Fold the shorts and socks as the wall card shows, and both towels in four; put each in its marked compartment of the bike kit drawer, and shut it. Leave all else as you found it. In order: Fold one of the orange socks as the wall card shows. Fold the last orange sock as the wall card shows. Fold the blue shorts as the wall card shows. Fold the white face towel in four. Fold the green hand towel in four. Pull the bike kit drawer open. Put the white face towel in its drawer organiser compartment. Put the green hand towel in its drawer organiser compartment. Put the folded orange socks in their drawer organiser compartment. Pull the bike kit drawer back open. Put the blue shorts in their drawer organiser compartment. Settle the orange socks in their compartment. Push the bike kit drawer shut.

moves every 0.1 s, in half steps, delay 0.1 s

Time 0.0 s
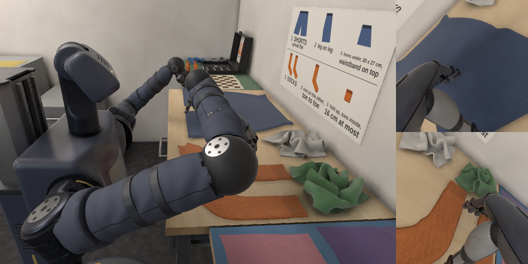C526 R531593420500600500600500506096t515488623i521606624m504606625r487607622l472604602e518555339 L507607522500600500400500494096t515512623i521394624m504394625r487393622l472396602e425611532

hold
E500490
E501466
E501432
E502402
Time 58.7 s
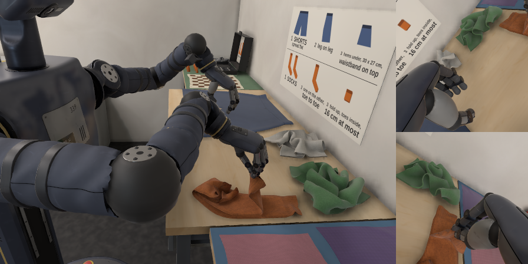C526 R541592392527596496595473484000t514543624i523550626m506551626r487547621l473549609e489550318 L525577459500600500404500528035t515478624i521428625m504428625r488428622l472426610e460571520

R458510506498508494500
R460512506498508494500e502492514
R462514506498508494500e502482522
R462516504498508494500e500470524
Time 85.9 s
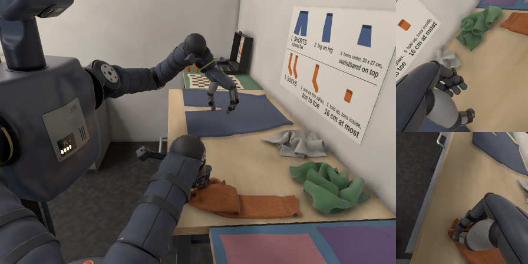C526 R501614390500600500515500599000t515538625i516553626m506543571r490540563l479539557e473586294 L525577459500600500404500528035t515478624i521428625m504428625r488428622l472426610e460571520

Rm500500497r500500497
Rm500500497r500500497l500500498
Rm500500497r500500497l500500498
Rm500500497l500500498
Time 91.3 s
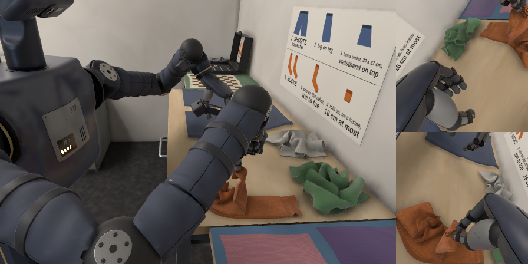C526 R533586387499600500526501596000t515539625i516554626m506545563r490543556l478542551e484567305 L520581446500600500409500541037t515479624i521427625m504427625r488426622l472424610e466576516

R548498498500508498500 L490514460500512500500
R546500500500510498500 L490514460500510500500
R544502500500510498500 L490514460500510500500
R542508502500512498500 L490516458500508500500
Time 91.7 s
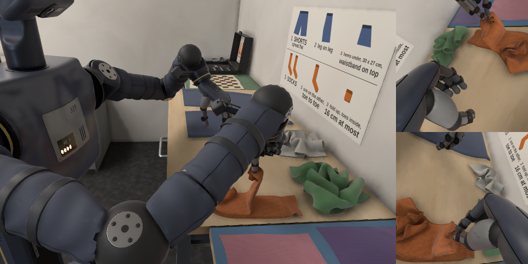C526 R544586387500600500534501594000t515539625i516553626m506545563r490543556l478542551e486565311 L518584436500600500413500549037t515479624i521427625m504427625r488426622l472424610e472581511

R542512502500512500500 L490518458500508500500
R542520502500512500500 L492518458500508500500
R542524500500514498500 L492518458500508500500
R540528500500514498500 L490520456500508500500
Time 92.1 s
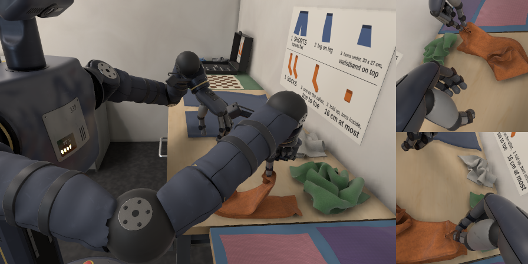C526 R552590388499600500541501591000t515539625i516553626m506545563r490543556l478542551e488564315 L516588428500600500416500554037t515479624i521427625m504427625r488426622l472424610e476584506

R540532500500512500500 L490522456500508500500
R540538502500512500500 L492522456498508500500
R538542504500512498500 L494522456498508500500
R534540502500512498500 L494522460500506500500
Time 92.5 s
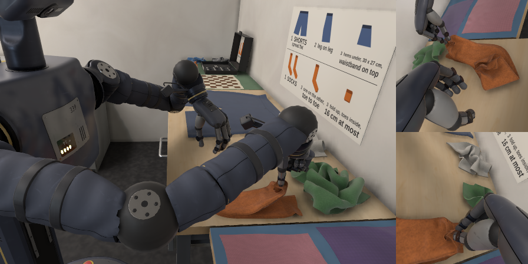C526 R561597388499600500550501587000t514539625i516553626m506545563r490543556l478542551e489566321 L514593418500600500419500559037t515479624i521427625m504427625r488426622l472424610e481588500

R530536500500510498500 L494520464500506500500
R524530500500508498500 L494516470
R516522502500506500500 L496512480500504500500
R508512502 L498506490
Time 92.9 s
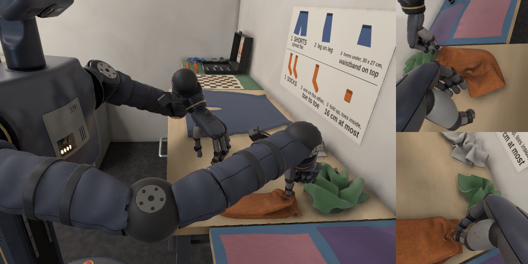C526 R567605388500600500556500583000t514539625i516553626m506545563r490543556l478542551e489568326 L513597411500600500422500562037t515479624i521427625m504427625r488426622l472424610e484592494

hold
R498500500500500498500
hold
hold
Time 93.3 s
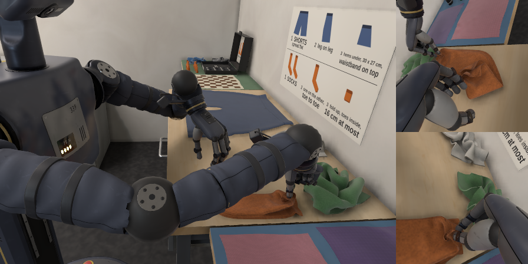C526 R568606388500600500556500583000t514539625i516553626m506545563r490543556l478542551e489568327 L513597410500600500422500563037t515479624i521427625m504427625r488426622l472424610e485592493

hold
hold
R500498500
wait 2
R500500500
Le500494504
Le502470520
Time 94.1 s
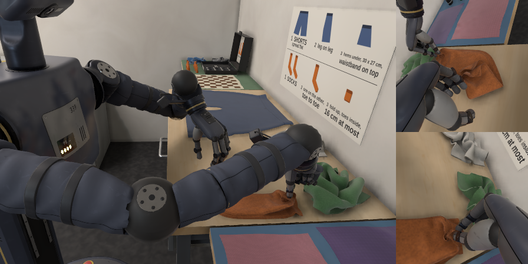C526 R568606388500600500556500583000t514539625i516553626m506545563r490543556l478542551e489568327 L513597410500600500422500563037t515479624i521427625m504427625r488426622l472424610e485592493

Le502450532
Le502444532
Le500444528
Le500444524
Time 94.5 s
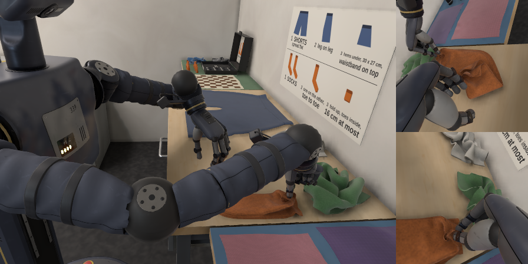C526 R568606388500600500556500583000t514539625i516553626m506545563r490543556l478542551e489568327 L513597410500600500422500563037t515479624i521427625m504427625r488426622l472424610e485583498

Le498462520
hold
hold
L502502492500502500500t500497500i500503500m500503500r500503500l500503500
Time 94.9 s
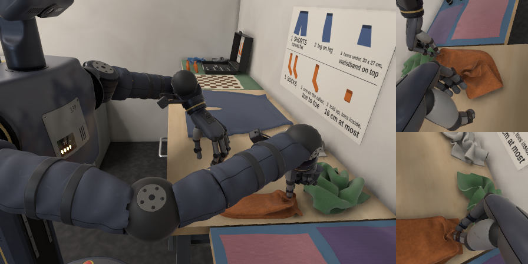C526 R568606388500600500556500583000t514539625i516553626m506545563r490543556l478542551e489568327 L513597410500600500422500563037t515479624i521427625m504427625r488426622l472424610e485575502

L504504482500504500500t500495499i500502500m500501500
L508510472500506498500t500497500i500502500m500502500
L510514466500508498500t500495499i500502500m500502500
L508516466500508500500t500501500i500499500m500501500
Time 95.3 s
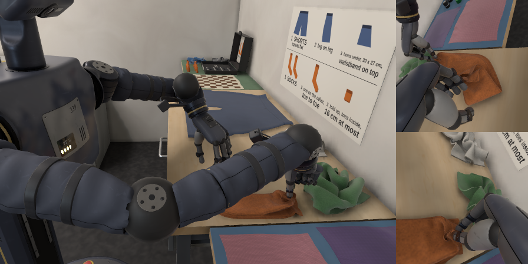C526 R568606388500600500556500583000t514539625i516553626m506545563r490543556l478542551e489568327 L514599406500600500424500565031t516476624i521429625m504429625r488429622l472427610e487577499

L506516470500508500500i500501500
L506520474500510500500
L506522478500510500500i500501500
L504522484498510500500
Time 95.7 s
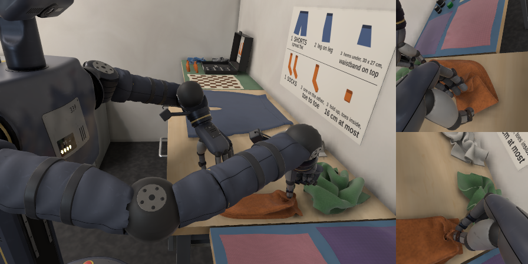C526 R568606388500600500556500583000t514539625i516553626m506545563r490543556l478542551e489568327 L516603400500600500429500571031t515476624i521430625m504430625r488429622l472427610e491580494

L502524488498508500500
L500524494500506500500
L500524498500504500500
L500526500
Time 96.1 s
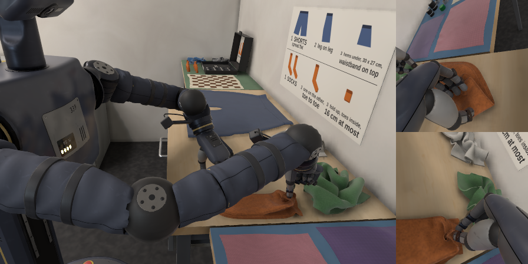C526 R568606388500600500556500583000t514539625i516553626m506545563r490543556l478542551e489568327 L516608397500600500433500574031t515476624i521430625m504430625r488429622l472427610e490583492

L500526500
L500522500
L500516500
hold
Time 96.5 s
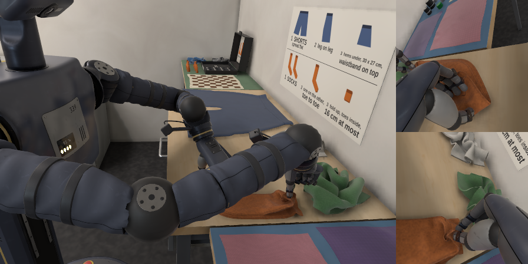C526 R568606388500600500556500583000t514539625i516553626m506545563r490543556l478542551e489568327 L516613397500600499433501575030t515476624i521431625m504431625r488429622l472427610e489585493

Li500498501
L500510502
hold
Lt499500501i500497501
L500510500502500502500t500496500i500504500m500503501r500505500l500504500
L502510500i500505500
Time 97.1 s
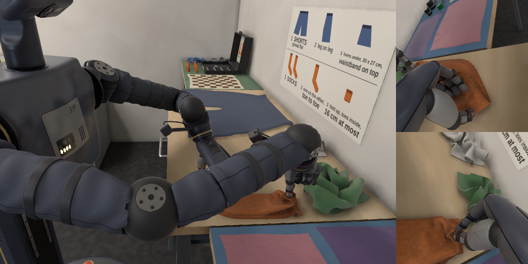C526 R568606388500600500556500583000t514539625i516553626m506545563r490543556l478542551e489568327 L516613397501600499433502575030t515476624i521432625m504431625r488429622l472427610e488585493

L504510498t500495500i500505500m500504501r500505500l500505500
L502510498t500496500i500505500m500504500r500505500l500505500
L502510500t500496500i500505500m500504500r500505500l500506500
L502510500t500495500i500505500m500504501r500505500l500506500
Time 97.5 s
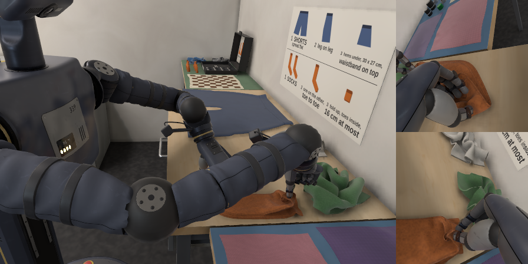C526 R568606388500600500556500583000t514539625i516553626m506545563r490543556l478542551e489568327 L517613396501600499434502575020t515472624i521437625m504436625r488437622l472434610e489586493

L502510498t500495500i500506500m500504501r500505500l500506500
L502510498t500495500i500506500m500504501r500505500l501506500
L502510498t500494499i500506499m500505500r500505500l501506500
L502510498t500493499i500507499m500505500r500505500l500506500
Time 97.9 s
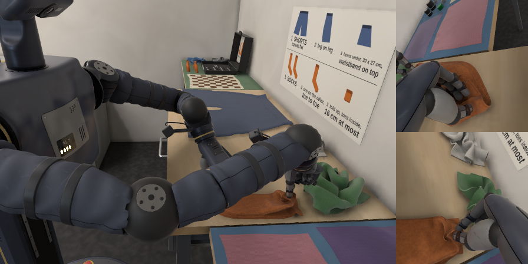C526 R568606388500600500556500583000t514539625i516553626m506545563r490543556l478542551e489568327 L518613395501600499434501575010t515468625i521443626m504442625r488444622l473442610e490586491

L502510498i500506499m500505500r500505500l500506499
L504510498t500494500i500505500m500504500r500505500l500506499
Lt500494499i500505499m500504500r500505500l500505500
Lt500498499i500506499m500504500r500505500
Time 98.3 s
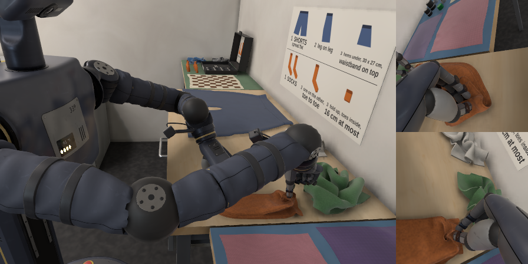C526 R568606388500600500556500583000t514539625i516553626m506545563r490543556l478542551e489568327 L519613395501600499433501575003t515466625i521448626m504447625r488449622l472449609e490586491

Lm500504500
Lm500505500
Lt501487497i499505498m500501499
Lt502475492i498510496m500503498
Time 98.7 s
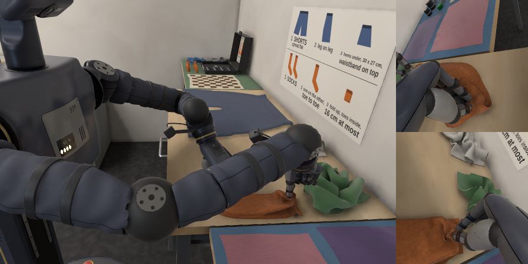C526 R568606388500600500556500583000t514539625i516553626m506545563r490543556l478542551e489568327 L519613395501600499433501575000t515466625i521452625m504451625r488453622l472451610e490586491

Lt504466486i498514493m501506496
hold
hold
Li499513494m500508496
hold
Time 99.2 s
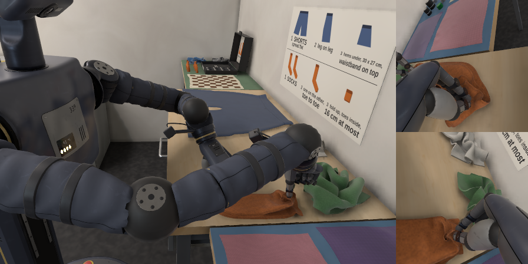C526 R568606388500600500556500583000t514539625i516553626m506545563r490543556l478542551e489568327 L518613395501600500433501575000t515461624i521453624m505450625r488453622l472451610e490586491

L500506500
L502500500
L502492498t504471486
L502484496i500515493
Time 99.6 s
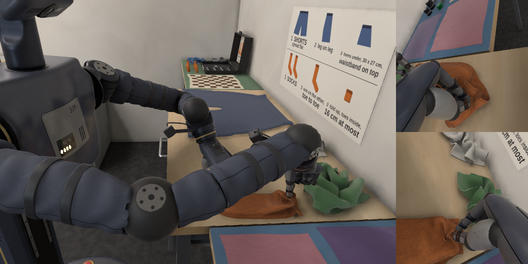C526 R568606388500600500556500583000t514539625i516553626m506545563r490543556l478542551e489568327 L519612395500600500433500575000t515461624i519453625m505450625r488453622l472451610e490586491

L504476496500498500500e512482494
L504474494500494500500
L508476494500490500500
L512478492500486500500
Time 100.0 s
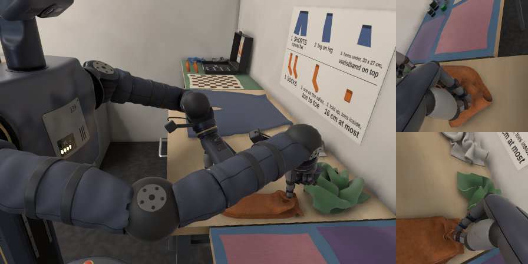C526 R568606388500600500556500583000t514539625i516553626m506545563r490543556l478542551e489568327 L520607394500600500430500572000t515460624i521453625m505449625r488453622l472451610e494583488

L514482490500486500500
L514484488500486500500
L512486490500488500500
L510490492500490500500
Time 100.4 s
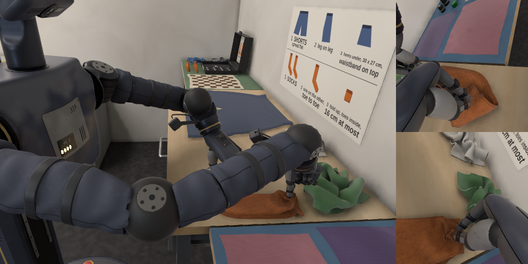C526 R568606388500600500556500583000t514539625i516553626m506545563r490543556l478542551e489568327 L522604392500600500424500565000t515460624i521453625m505449625r488453622l472451610e496582485

L508496496
L504498498
hold
hold
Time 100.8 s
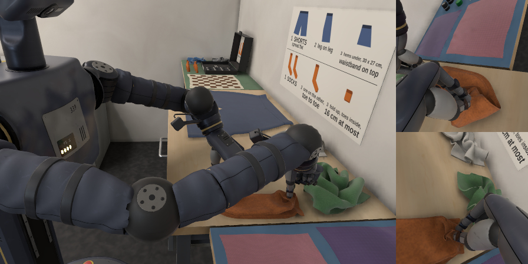C526 R568606388500600500556500583000t514539625i516553626m506545563r490543556l478542551e489568327 L524603391500600500422500562000t515460624i521453625m505449625r488453622l472451610e497581483

hold
hold
hold
hold
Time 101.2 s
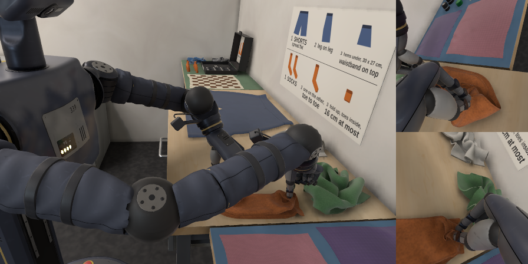C526 R568606388500600500556500583000t514539625i516553626m506545563r490543556l478542551e489568327 L524603391500600500422500562000t515460624i521453625m505449625r488453622l472451610e497581483

hold
hold
hold
hold
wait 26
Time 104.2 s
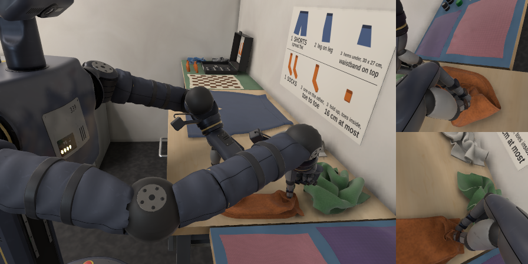C526 R568606388500600500556500583000t514539625i516553626m506545563r490543556l478542551e489568327 L524603391500600500422500562000t515459624i521452625m504449625r488453622l472451610e497581483

hold
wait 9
L504498496498494498500
L512496494498486496500
L518496490498480494500
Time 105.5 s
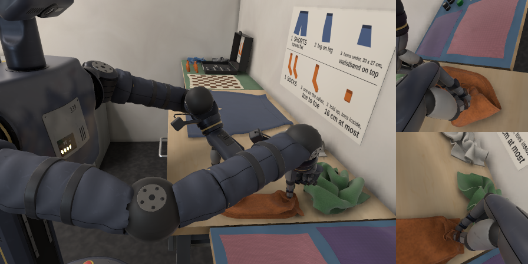C526 R568606388500600500556500583000t514539625i516553626m506545563r490543556l478542551e489568327 L524603391501600499421501561000t515459624i521452625m504449625r488453622l472451610e498582482

L524496488496476492500
L526496488496474492500
L526498490496472492500
L526500492496474490500
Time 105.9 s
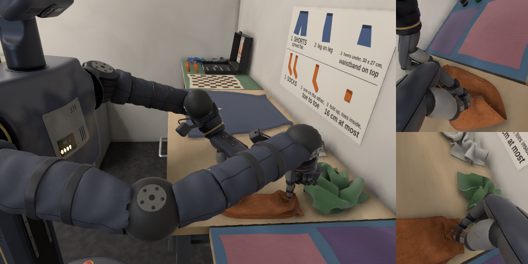C526 R568606388500600500556500583000t514539625i516553626m506545563r490543556l478542551e489568327 L529602388506600497412506546000t515459624i521452625m504449625r488453622l472451610e499582478

L526502492496474490500
L526504492496474488500
L526506494498476486500
L524508496498478488500
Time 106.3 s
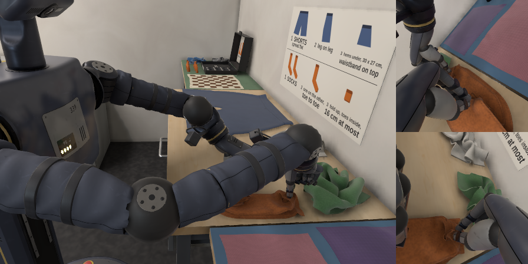C526 R568606388500600500556500583000t514539625i516553626m506545563r490543556l478542551e489568327 L536602386515599496405516525000t515459624i521452625m504449625r488453622l472451610e501585471

L522508496498480488500
L516508496498484490500
L510506498498490494500
L506504500
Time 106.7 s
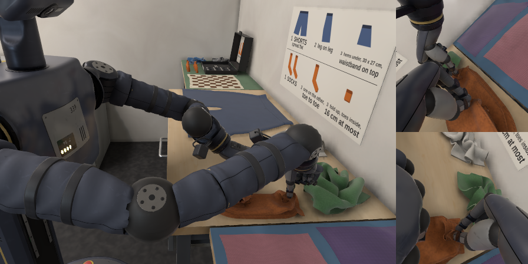C526 R568606388500600500556500583000t514539625i516553626m506545563r490543556l478542551e489568327 L541604386523597497404524512000t515459624i521452625m504449626r488453622l472451610e501587468

L502502500500498498500
L500500500
hold
hold
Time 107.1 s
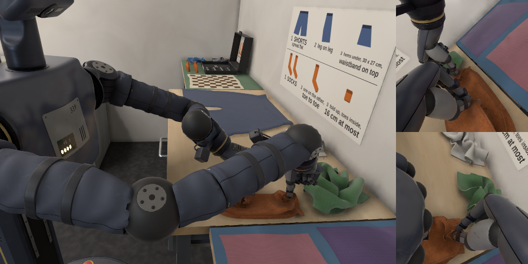C526 R568606388500600500556500583000t514539625i516553626m506545563r490543556l478542551e489568327 L541604386525597497404525511000t515459624i521452625m504449626r488453622l472451610e501587467

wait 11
L504502498500500498500
L508504494500500496500
L512506490500500492500
L512510490498500490500
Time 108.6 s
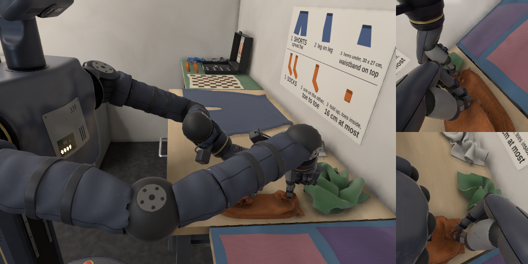C526 R568606388500600500556500583000t514539625i516553626m506545563r490543556l478542551e489568327 L543605384528596497405528511000t515459624i521452625m504449626r488453622l472451610e501587467

L512514492498500492500
L512516494500500494500
L510516494500500494500e500502500
L506516494
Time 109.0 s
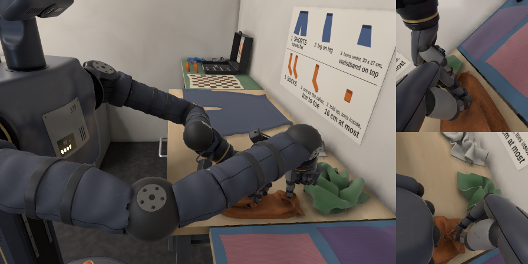C526 R568606388500600500556500583000t514539625i516553626m506545563r490543556l478542551e489568327 L546608383533594496406533510000t515459624i521452625m504449626r488453622l472451610e501589466

L504514498500500496500
L502510498
L500506500m500509495
hold
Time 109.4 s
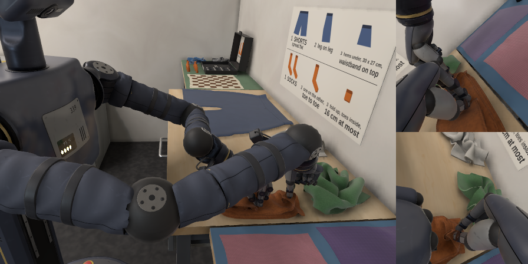C526 R568606388500600500556500583000t514539625i516553626m506545563r490543556l478542551e489568327 L547610382534594496407534510000t515459624i521452625m504449626r488453622l472451610e501590466

hold
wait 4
Lt504475489i499514494m502508496r500499500l500499500
L502500500t503487495i500502499m501501498r499493500l499494500
Lt501505500i501491501m501491500r500488501l499487501
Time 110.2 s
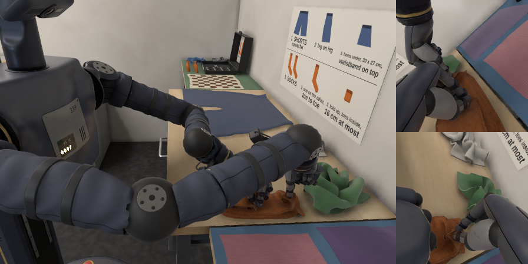C526 R568606388500600500556500583000t514539625i516553626m506545563r490543556l478542551e489568327 L547611382534594496407534510000t514458624i520451625m504449626r488453622l472451610e500590467

Lt501513501i501486501m500486500r500487500l500481501
Lt501514501i500486501l501487500
Lt501509501i500491499m500494500r500492499l501495499
Lt500503500i500495499l501499499
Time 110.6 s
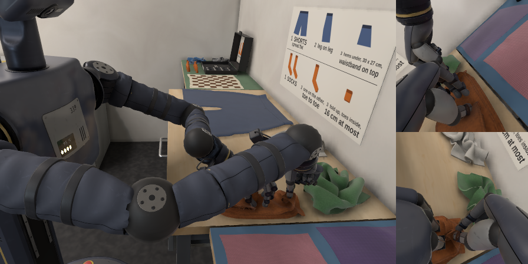C526 R568606388500600500556500583000t514539625i516553626m506545563r490543556l478542551e489568327 L547611382534594496407534510018t515470624i521439626m504435626r487439622l472433610e500590467

hold
Lr500499500
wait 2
L502500500
L504498500
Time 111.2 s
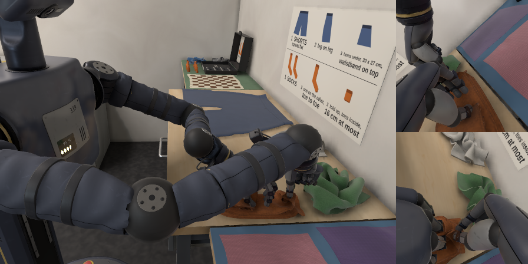C526 R568606388500600500556500583000t514539625i516553626m506545563r490543556l478542551e489568327 L547611382534594496407534510020t515471624i521436625m504435625r487435621l473433609e500590466

L504496500
L504494500
L504488502
L500478504
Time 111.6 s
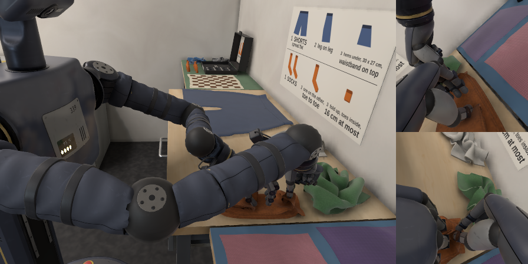C526 R568606388500600500556500583000t514539625i516553626m506545563r490543556l478542551e489568327 L548610383534594496407534510020t515471624i521436625m504435625r487435621l473433609e501589466

L494466504
L492464504
hold
hold
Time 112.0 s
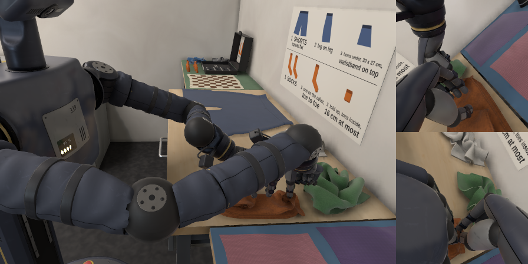C526 R568606388500600500556500583000t514539625i516553626m506545563r490543556l478542551e489568327 L547603383534594496407535510020t515471624i521436625m504435625r487435621l473433609e502587466

L500500500
hold
L496494504500502502500
L488482516500506506500
L478470532502512512500e496474540
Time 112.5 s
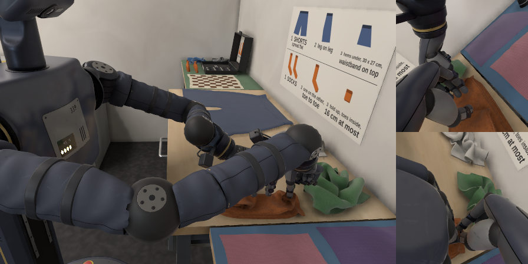C526 R568606388500600500556500583000t514539625i516553626m506545563r490543556l478542551e489568327 L547603384534594496406534511020t515471624i521436625m504435625r487435621l473433609e502587467

L468460548504518518500
L460458560504522520500
L458466566504526520500
L460476568506528518500
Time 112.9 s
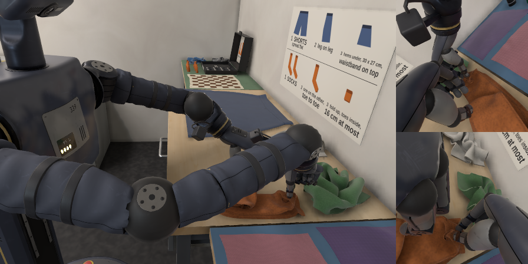C526 R568606388500600500556500583000t514539625i516553626m506545563r490543556l478542551e489568327 L540595393522597495405523523021t515471624i521436625m504435625r487435621l473433609e500581478

L462482570506530514500
L462486572506530512500
L462490576506530512500
L464492576506530512500
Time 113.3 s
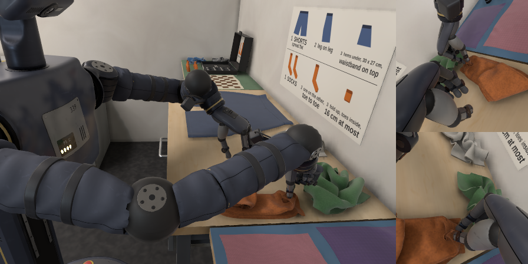C526 R568606388500600500556500583000t514539625i516553626m506545563r490543556l478542551e489568327 L531591409510599496411511544021t515471624i521436625m504435625r487435621l473433609e490575496

L468494570506528510500
L472496560504522508500
L480500548504516508500
L488500532502512506500
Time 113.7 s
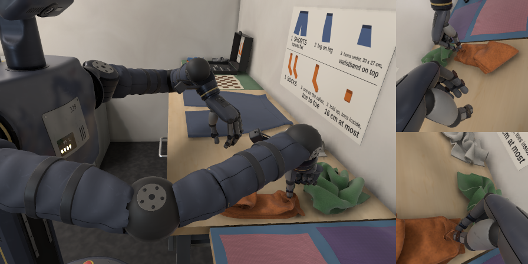C526 R568606388500600500556500583000t514539625i516553626m506545563r490543556l478542551e489568327 L523590424503600499421503562021t515471624i521436625m504435625r487435621l473433609e477570511

L494500514
hold
hold
R496492500
